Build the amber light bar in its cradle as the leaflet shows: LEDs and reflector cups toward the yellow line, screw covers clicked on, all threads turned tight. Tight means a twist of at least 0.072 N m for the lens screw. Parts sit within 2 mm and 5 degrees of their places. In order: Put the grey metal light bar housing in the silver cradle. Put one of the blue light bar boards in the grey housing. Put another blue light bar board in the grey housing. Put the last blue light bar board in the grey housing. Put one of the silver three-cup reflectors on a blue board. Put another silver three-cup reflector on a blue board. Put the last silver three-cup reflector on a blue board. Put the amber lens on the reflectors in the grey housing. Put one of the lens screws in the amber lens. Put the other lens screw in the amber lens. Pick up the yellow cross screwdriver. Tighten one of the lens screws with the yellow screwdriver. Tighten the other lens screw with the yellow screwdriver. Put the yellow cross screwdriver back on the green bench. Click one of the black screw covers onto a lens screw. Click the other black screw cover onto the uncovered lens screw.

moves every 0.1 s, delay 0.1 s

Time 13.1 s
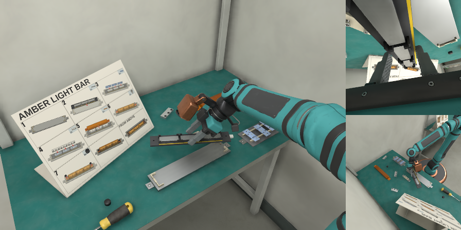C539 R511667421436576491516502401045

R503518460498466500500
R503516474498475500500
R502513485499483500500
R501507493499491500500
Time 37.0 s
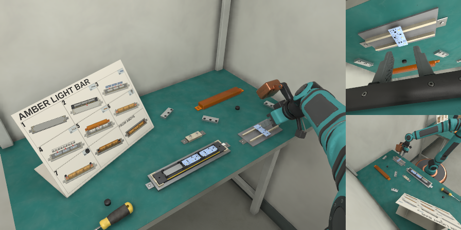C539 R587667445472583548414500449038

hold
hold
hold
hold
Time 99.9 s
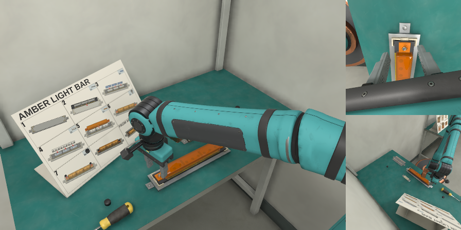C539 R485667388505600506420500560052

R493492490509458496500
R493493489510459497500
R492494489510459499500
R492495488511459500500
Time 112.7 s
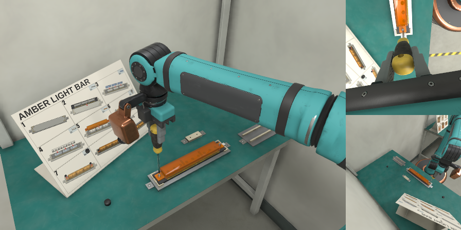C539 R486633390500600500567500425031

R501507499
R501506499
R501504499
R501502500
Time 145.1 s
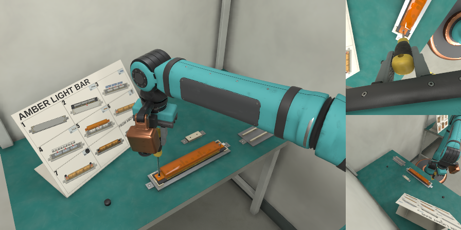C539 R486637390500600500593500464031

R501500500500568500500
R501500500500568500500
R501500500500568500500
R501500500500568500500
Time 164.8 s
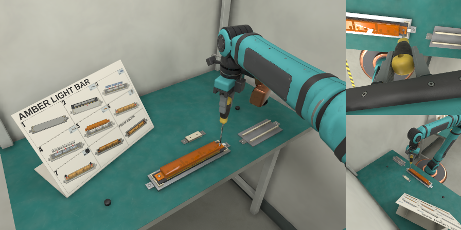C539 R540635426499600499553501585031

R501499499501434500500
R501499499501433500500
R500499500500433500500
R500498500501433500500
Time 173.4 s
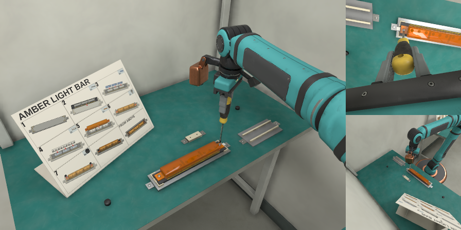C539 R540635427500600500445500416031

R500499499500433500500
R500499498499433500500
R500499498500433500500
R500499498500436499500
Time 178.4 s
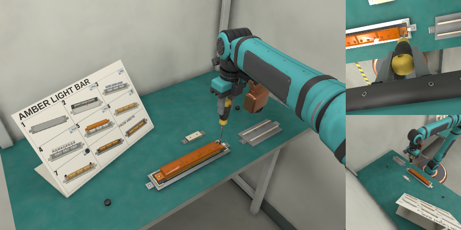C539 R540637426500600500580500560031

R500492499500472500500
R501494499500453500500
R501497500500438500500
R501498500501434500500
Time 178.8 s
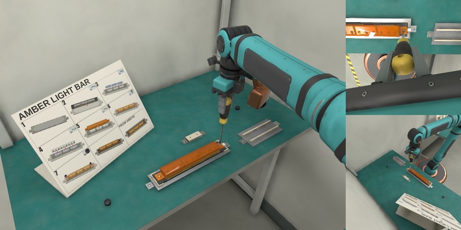C539 R540636426500600500561501580031

R501499500501433500500
R501499499501433500500
R501499499501433500500
R500498499501433500500
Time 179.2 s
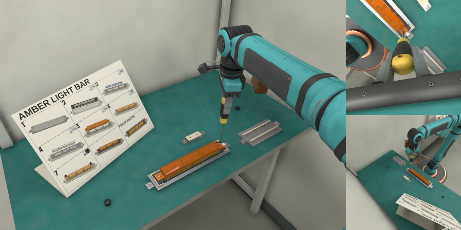C539 R540635426500600500485500599031

R500498500501433500500
R500498500500433500500
R501499500500433500500
R501499499500433500500
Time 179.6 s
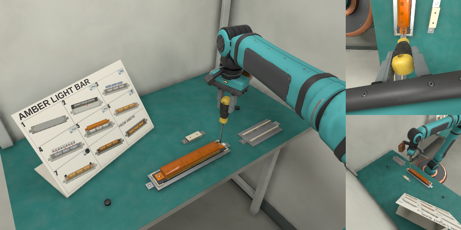C539 R540635427500600500419500558031

R500499499501433500500
R500499499500433500500
R500499500500433500500
R500499500500433500500
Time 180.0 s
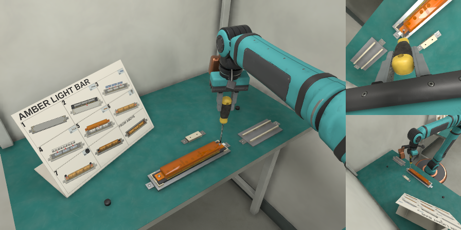C539 R540635427501600500400501491031

R500498499500433501500
R500498499500433501500
R500498499500433500500
R500499499500433500500
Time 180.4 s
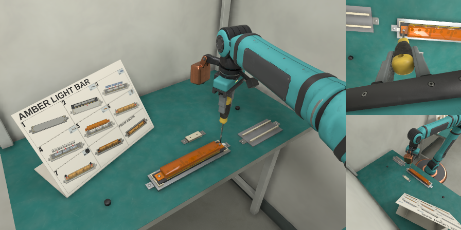C539 R540635427500600500445500416031

R500499498500433500500
R500499498499433500500
R500499499500433499500
R500499499500436499500
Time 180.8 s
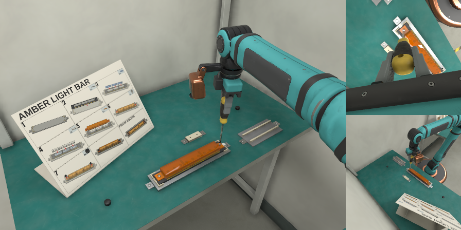C539 R540635426500600500523500403031

R500501499500455500500
R500502499
R500504499500494500500
R500504499
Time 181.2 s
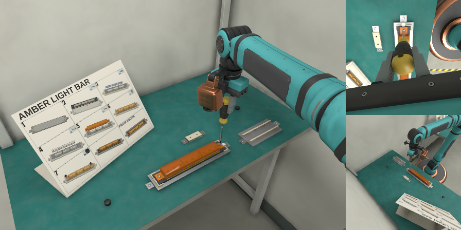C539 R540636426500600500573500432031

hold
R501501499500500500500
hold
hold
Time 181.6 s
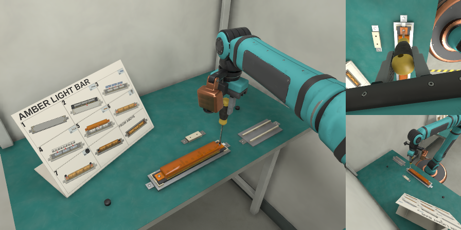C539 R540637426500600500574500432031

hold
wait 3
R500501499500504500500
R501501499500522500500
R501501500500544500500
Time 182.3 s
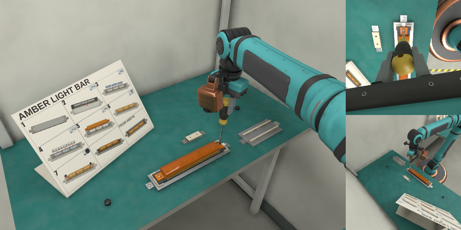C539 R540637426500600500572500431031

R501501500500561500500
R501500500500567500500
R501500499500568500500
R501500499500568500500
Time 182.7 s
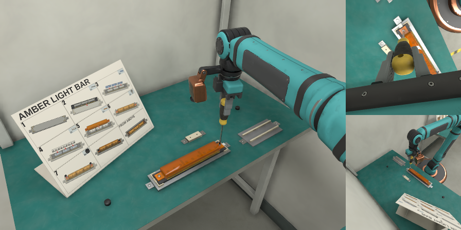C539 R540637427500600500512500401031

R501500499500569500500
R501500499500569500500
R501500499500568500500
R501500498500568499500
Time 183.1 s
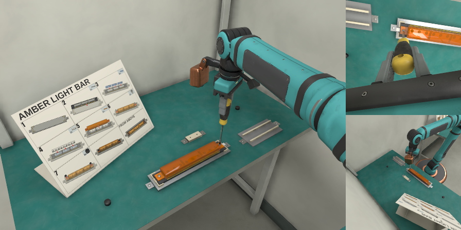C539 R540637427500600499435499424031

R501500498500568499500
R501500498500568499500
R501500498500568500500
R500500499500568499500
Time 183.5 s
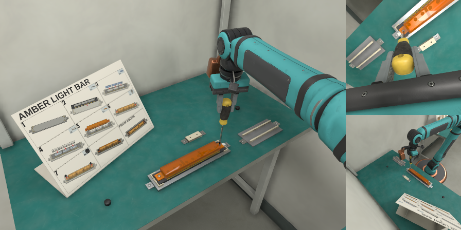C539 R540637427499600500400499495031

R500500499500568499500
R500500499500567499500
R500500498500567500500
R500500498500568500500
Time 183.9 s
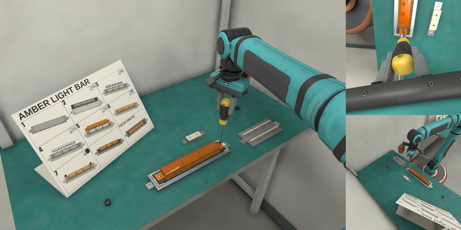C539 R540637427500600500421500561031

R500500498500568500500
R500500499500568500500
R500500499500568500500
R500500499500568500500
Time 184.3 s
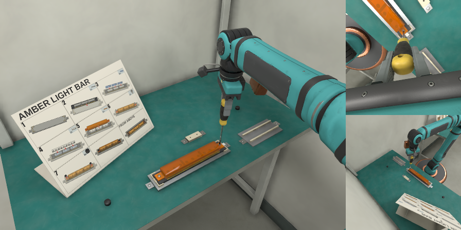C539 R540637426500600500501500600031

R500500499500568500500
R500500499500564500500
R500500500500545500500
R500500500500523500500
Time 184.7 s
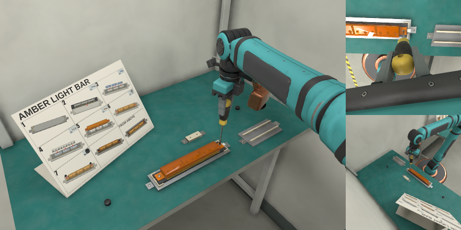C539 R540637426500600500572500570031

hold
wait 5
R501499499
R501496499500497500500
R501493499500491500500
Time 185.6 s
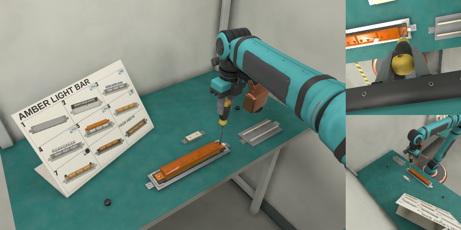C539 R540637426500600500580500561031

R501492499500472500500
R501494499500453500500
R501497499500438500500
R501498499501434500500
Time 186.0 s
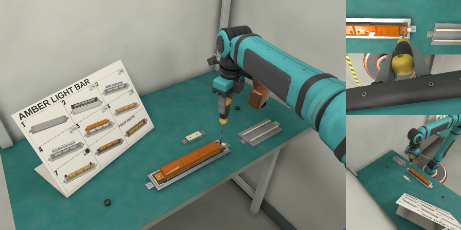C539 R540636426500600500560500580031

R501499499501433500500
R501499499501433500500
R500499500501433500500
R500499500500433500500
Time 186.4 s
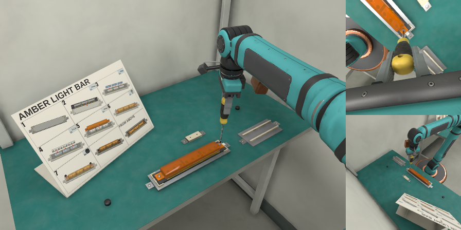C539 R540636426500600500485500599031

R500498500500433500500
R501498499500433500500
R501498499501433500500
R501499499501433500500
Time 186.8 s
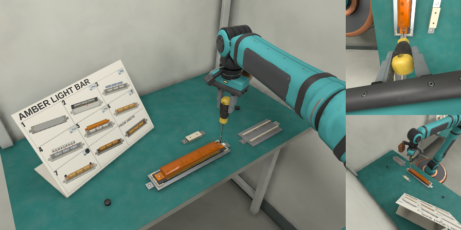C539 R540636427500600499418501558031

R500499500500433500500
R500499500500433500500
R500499500500433500500
R500499499500433501500
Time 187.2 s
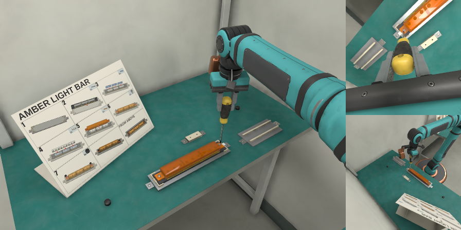C539 R540636427501600500402501481031

R500498499500433500500
R500498499500433500500
R500498499500433500500
R500499499499433500500
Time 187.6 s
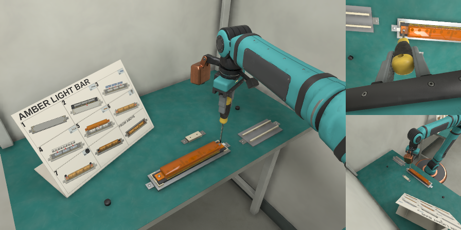C539 R540636427500600500446501416031

R500499499499433500500
R500499499500433500500
R500499499500433500500
R500499499500437500500
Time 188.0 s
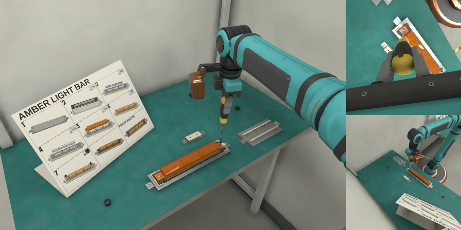C539 R540636427500600500523500403031

R500501499500455499500
R500502499
R500504499
R500504499500499500500
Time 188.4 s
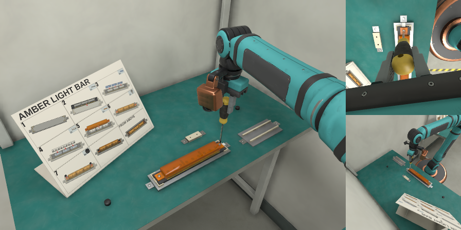C539 R540636427500600500573500432031

hold
hold
hold
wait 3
R501501499500523500500
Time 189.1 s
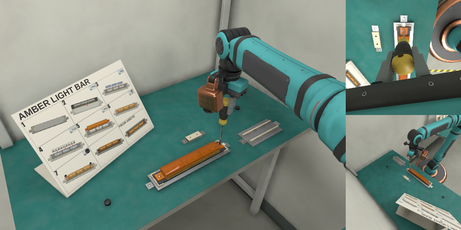C539 R540637427500600500574500433031

R501501499500545500500
R501501499500564500500
R501500499500567500500
R501500499500568500500
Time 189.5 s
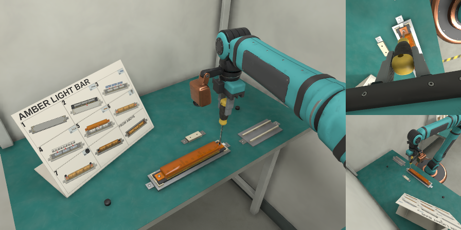C539 R540637427500600500531500405031

R501500499500568500500
R501500499500569500500
R501500499500568500500
R501500499500568500500
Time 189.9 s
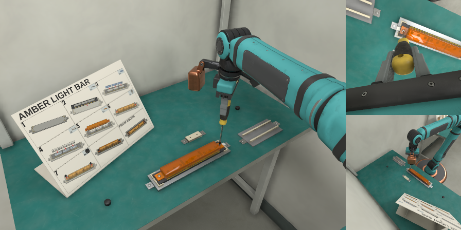C539 R540637427500600500452500412031

R501500499500568500500
R501500498500568500500
R501500498500568499500
R501500498500568499500
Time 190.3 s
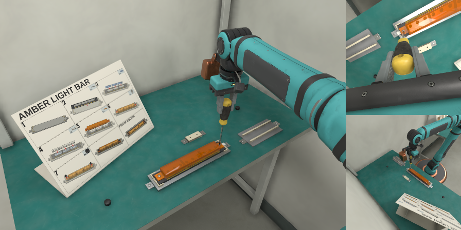C539 R540637427499600499403499475031

R500500498500568499500
R500500498500568499500
R500500498500568499500
R500500499500568500500
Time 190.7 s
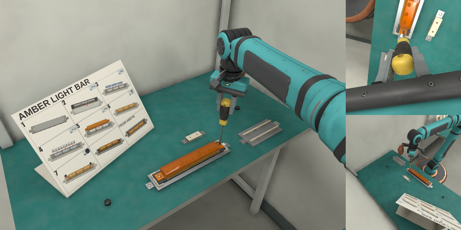C539 R540637426500600500415500553031

R500500499500568500500
R500500499500567500500
R500500499500567500500
R500500499500568500500
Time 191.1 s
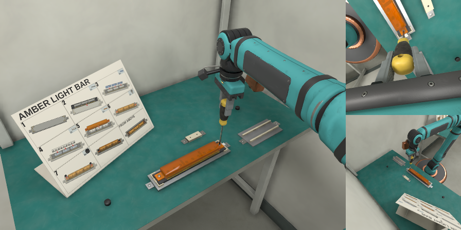C539 R540637426500600500480500598031

R500500499500568500500
R500500499500568500500
R500500499500564500500
R500500500500545500500
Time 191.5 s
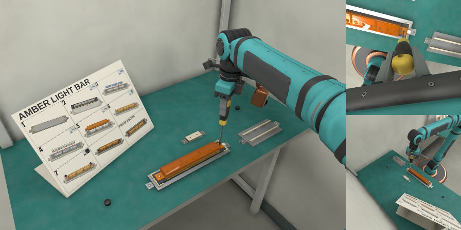C539 R540637426500600500558500582031

R500500500499523500500
hold
R501500499500501500500
hold
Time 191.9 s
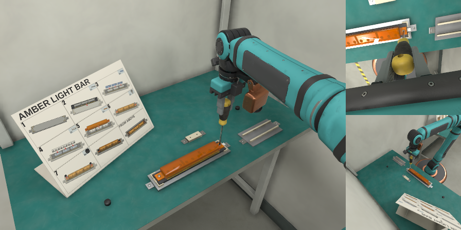C539 R540637426500600500579500561031

hold
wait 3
R501499499
R501496499500497500500
R501493499500491500500
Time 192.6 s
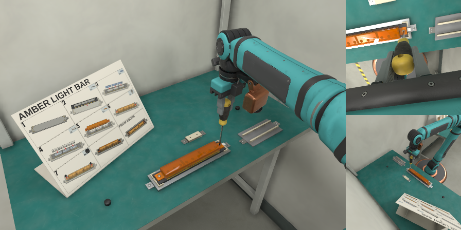C539 R540637426500600500580500560031

R501492499500472499500
R500494499500452499500
R500497499500438500500
R501499499500434500500
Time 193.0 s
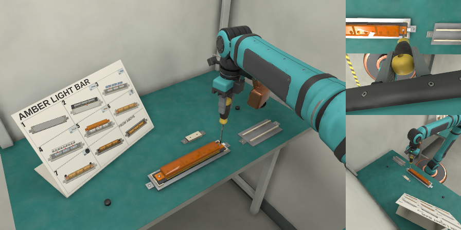C539 R540636426500600500560500580031

R501499499501434500500
R501498499501433500500
R501498499501433500500
R501498500500433500500
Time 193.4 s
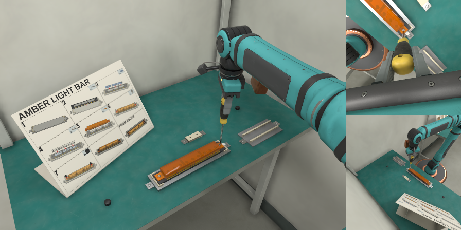C539 R540636426500600500485500599031

R501499500500433500500
R500499500500433500500
R500499499500433500500
R500499499500433501500
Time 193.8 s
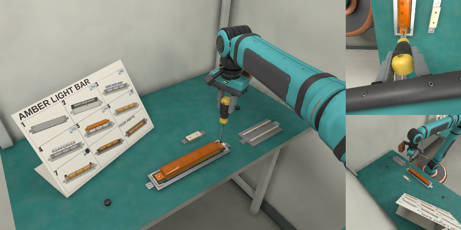C539 R540636427501600500418501558031

R501498499500433501500
R501499500500433501500
R500498500500433500500
R500499500500433500500
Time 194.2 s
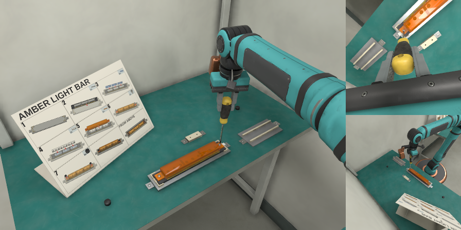C539 R540636427500600500402500481031

R500499499500433500500
R500499499500433501500
R500498499500433500500
R499498499500433500500
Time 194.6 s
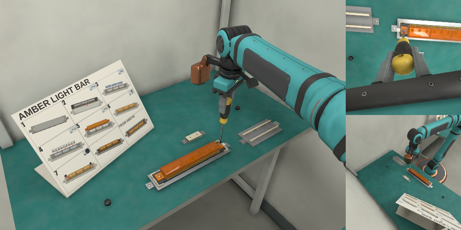C539 R540636427500600500437500422031

R500499499500433500500
R500499499500433500500
R500499499500433500500
R500499499500437500500
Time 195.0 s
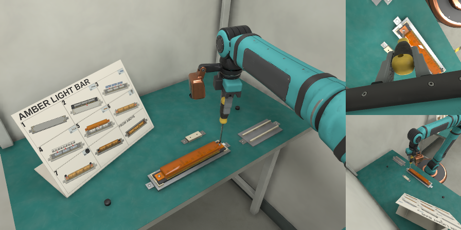C539 R540636427500600500523500403031

R500501499500455500500
R500502499
R500504499
R500504499
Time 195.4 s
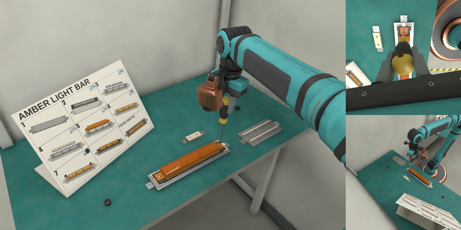C539 R540636427500600500573500432031

hold
R501501499500499500500
hold
hold
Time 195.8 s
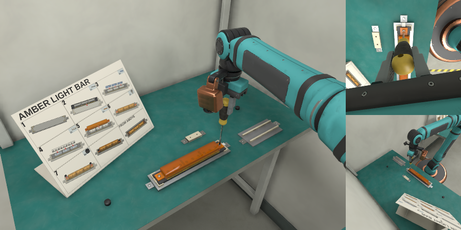C539 R540637427500600500573500432031

hold
hold
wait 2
R500501499500523500500
R500501499500546500500
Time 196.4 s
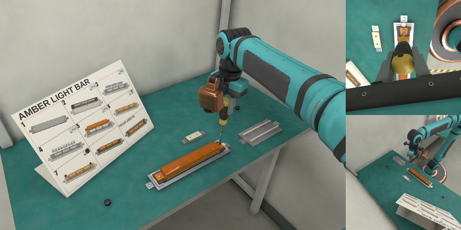C539 R540637427500600500574500432031

R501501500500564500500
R501500499500568500500
R501500499500568500500
R501500499500568500500
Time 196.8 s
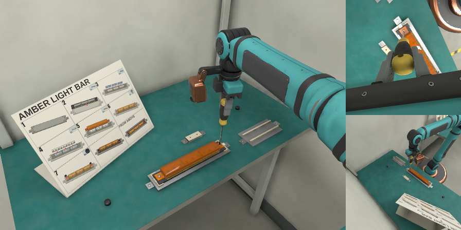C539 R540637427500600500511500401031

R501500499500568500500
R501500499500568500500
R501500499500568500500
R501500498501568500500
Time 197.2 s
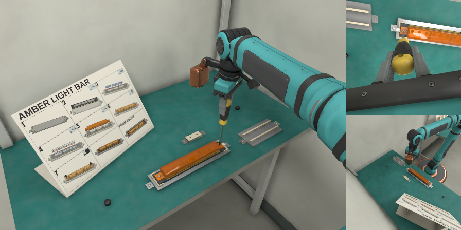C539 R540638427500600499435499424031

R501500498501568500500
R501500498500568499500
R500500499500568499500
R500500499500568499500
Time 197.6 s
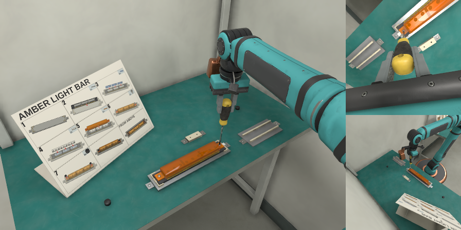C539 R540638427499600500400499495031

R500500498500568499500
R501500498500568500500
R501500498500568500500
R500500499500567500500
